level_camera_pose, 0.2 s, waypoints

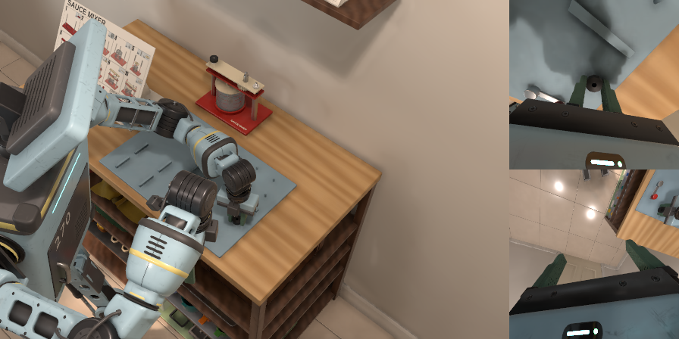R -70 1052 635, 0 100 1, 15 -1 99, 110. L 18 1428 981, 0 100 0, 94 0 -35, 27. Base. Camera 1450, 4 77 63, 100 -5 0
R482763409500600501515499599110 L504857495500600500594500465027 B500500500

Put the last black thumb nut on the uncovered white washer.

L505856495500600500594500465019
